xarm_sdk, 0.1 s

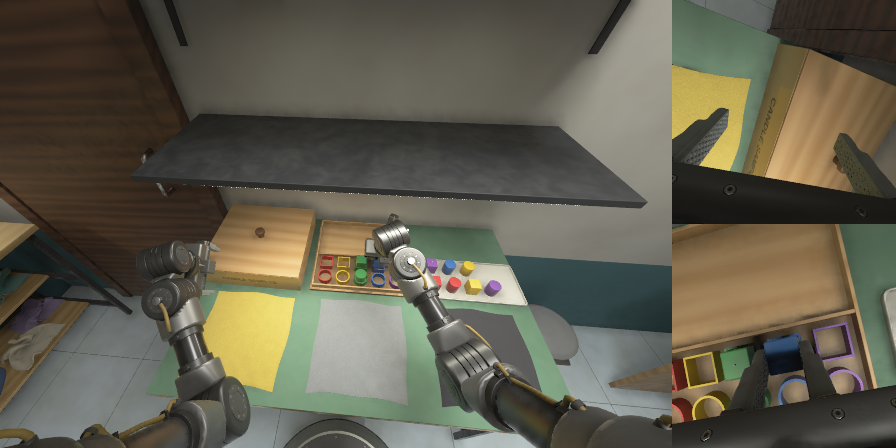R 623 -142 856, 40 -4 -91, -9 -100 0, 32. L 540 355 902, 48 0 -88, 88 0 48, 110. Base. Head 0 46. Camera 131 0 1515, 70 0 -72, 0 -100 0
right.set_servo_cartesian([622.8, -141.9, 855.9, 180.0, -24.0, -5.0])
right.set_gripper_position(249)
left.set_servo_cartesian([539.9, 355.2, 902.1, 151.5, -0.1, 89.8])
left.set_gripper_position(850)
base.move(0.0, 0.0, 0.0)
head.move(0.0, 45.9)

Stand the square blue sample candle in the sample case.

right.set_servo_cartesian([622.3, -141.8, 849.1, 180.0, -24.0, -5.0])
right.set_gripper_position(213)
left.set_servo_cartesian([540.0, 355.2, 902.2, 151.5, -0.1, 89.8])
base.move(0.1, 0.0, 0.0)
